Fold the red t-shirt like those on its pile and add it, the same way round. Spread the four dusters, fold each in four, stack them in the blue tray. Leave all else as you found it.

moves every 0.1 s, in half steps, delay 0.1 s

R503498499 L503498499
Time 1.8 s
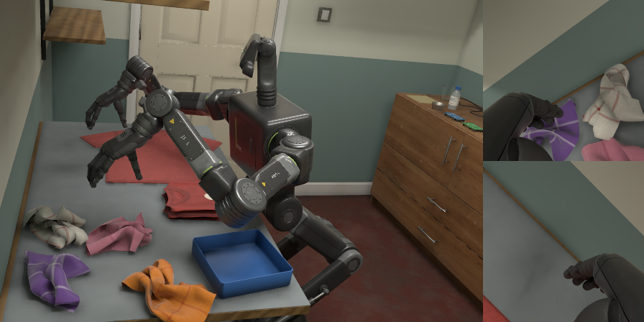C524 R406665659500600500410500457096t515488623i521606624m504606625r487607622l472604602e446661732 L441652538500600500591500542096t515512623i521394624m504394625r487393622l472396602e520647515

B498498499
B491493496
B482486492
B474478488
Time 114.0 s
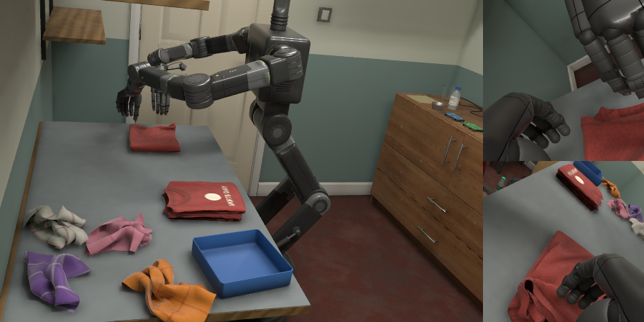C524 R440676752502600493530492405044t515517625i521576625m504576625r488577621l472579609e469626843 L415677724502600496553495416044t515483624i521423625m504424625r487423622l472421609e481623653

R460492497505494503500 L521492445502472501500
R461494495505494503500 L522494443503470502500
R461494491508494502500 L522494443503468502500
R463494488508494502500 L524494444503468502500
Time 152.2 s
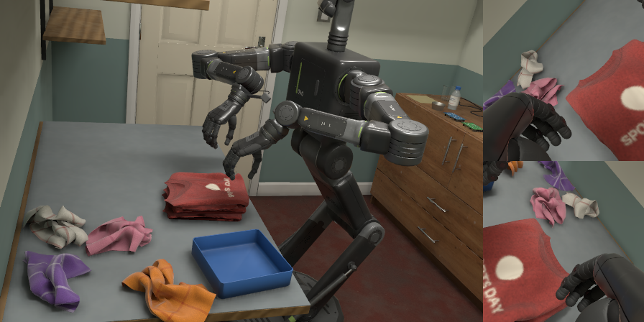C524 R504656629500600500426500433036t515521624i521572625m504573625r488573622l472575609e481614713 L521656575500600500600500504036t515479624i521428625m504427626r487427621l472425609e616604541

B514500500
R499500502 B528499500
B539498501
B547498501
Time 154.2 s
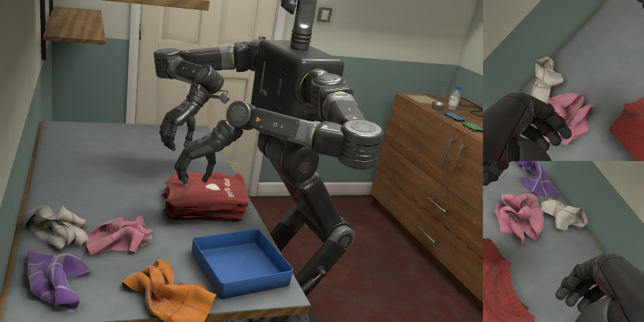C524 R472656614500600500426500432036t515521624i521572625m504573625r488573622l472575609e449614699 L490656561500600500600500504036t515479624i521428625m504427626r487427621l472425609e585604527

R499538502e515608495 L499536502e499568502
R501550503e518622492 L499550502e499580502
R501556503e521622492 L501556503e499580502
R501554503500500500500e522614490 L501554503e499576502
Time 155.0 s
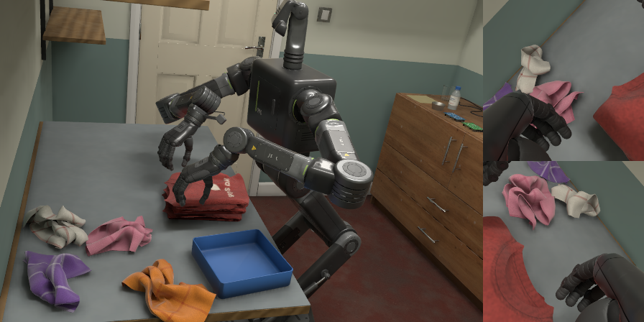C524 R472674614501600500426500432036t515521624i521572625m504573625r488573622l472575609e457659695 L490674561500600500600500504036t515479624i521428625m504427626r487427621l472425609e584634527

hold
R501498503
hold
hold
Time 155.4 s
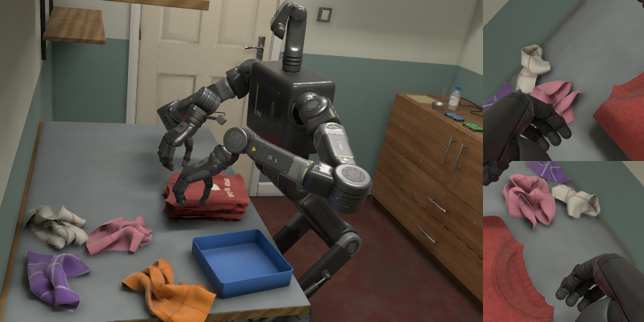C524 R472673614500600500426500432036t515521624i521572625m504573625r488573622l472575609e458660694 L490673561500600500600500504036t515479624i521428625m504427626r487427621l472425609e584634527

R486498489t500503500i500497500m500496500r500496500l500497500 L506490494t500497500i500504500m500504500r500504500l500504500
R473498475500498500500t500504500i500499500m500499500l500496500 L514482485t500495500i500502500m500502500
R466496464t501517497i500492499m500496499 L519476476500502500500t501484496i499508498m500505498
R464496458500496500500t500502500i500498500m500498500 L520474474t500500501i500501500m500501500
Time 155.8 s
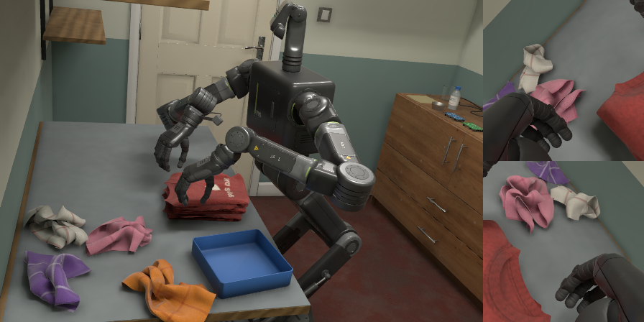C524 R468673610500600501427501432028t515527624i521570625m504571625r488569622l472572609e457659692 L492671558500600500600500504027t515473624i521431625m504430625r487431621l472429609e588631527

R463496453499496502500t500509498i500495499m500496499 L520472470500502500500t501492498i500506499m500504499
R462498450499496502500t499493502i500501501m500499501e491470476 L522472467498502499500t499506502i500498501m500500501
R465498445497496501500e485460475 L522476462498502499500
R467498441497494501500i500502501e491464469 L522480459500502500500
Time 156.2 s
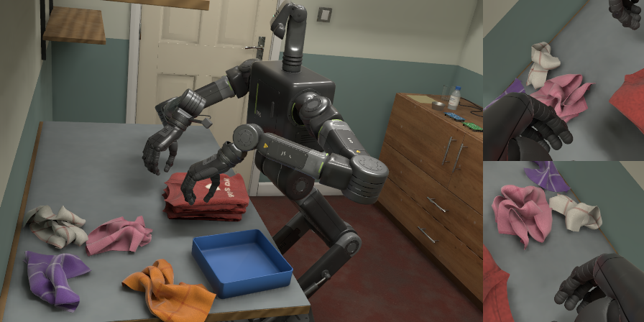C524 R461673601500600501429500430022t515530624i521567625m504568625r488569622l472571609e457656688 L495666552500600500600500502022t515471624i521434625m504433625r487431621l472429609e593627527

R473502440500494500500t500497500 L522488459500504500500
R479504434500494500500 L521492457500504500500t500501500
R485512431497494501500 L519496456500506500500
R488516430497494501500 L515498455500506500500
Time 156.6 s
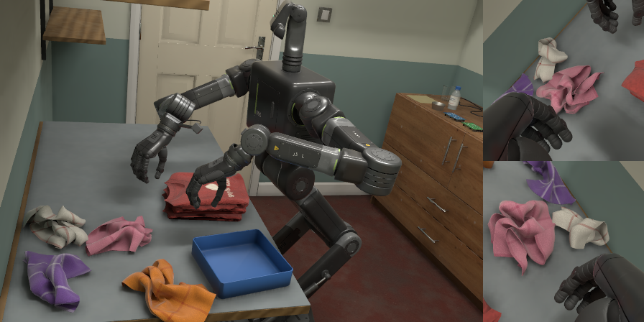C524 R455674585500600501432501426028t515525624i521568626m504568626r488569622l472571609e457650678 L500664541500600500600500499028t515474624i521432625m504432625r487431621l472429609e601620529

R490522434497494501500 L513498454500506500500
R495522437499494502500 L510498455500506500500
R499524443499494502500e517482456 L508498456500506500500
R499524451e510472464 L506498459
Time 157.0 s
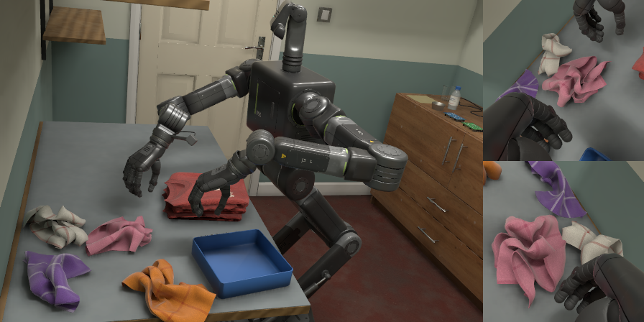C524 R454679573500600501435501424028t515525624i521568626m504568626r488569622l472571609e460649670 L502664533500600500600500495028t515475624i521432625m504432625r487431621l472429609e603618530

R500524461497498501500e507472469 L504498465498504499500
R502524469e508478475 L503496472498504499500
R501514482e506486482 L502496485
R500504496
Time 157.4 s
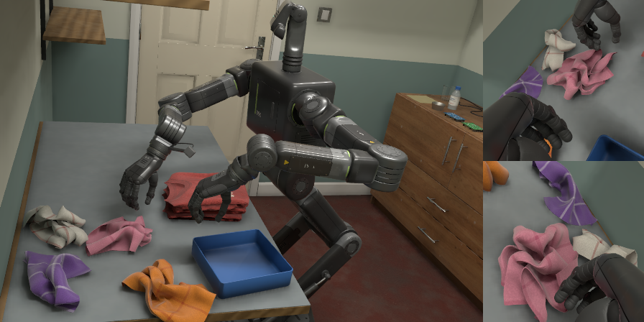C524 R454684565500600500436500423028t515525624i521568626m504568626r488569622l472571609e462643663 L503664525500600500600500492028t515475624i521432625m504432625r487431621l472429609e603618530

L501498503
hold
hold
R501506503
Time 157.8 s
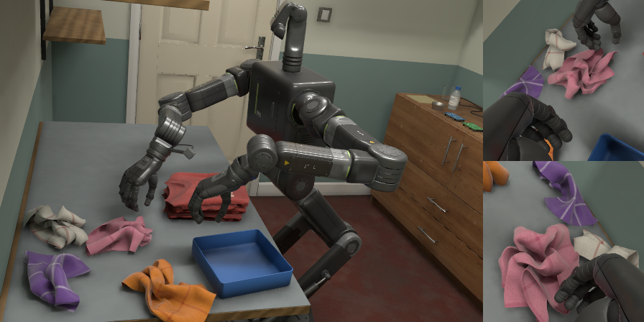C524 R454684565500600500436500423028t515525624i521568626m504568626r488569622l472571609e462643663 L503664525501600500600499492028t515475624i521432625m504432625r487431621l472429609e603618530

R502516504500502500500e499496497
R502524504500504500500e498490496
R501524503500504500500e498486496
R502528504500504500500e499488495
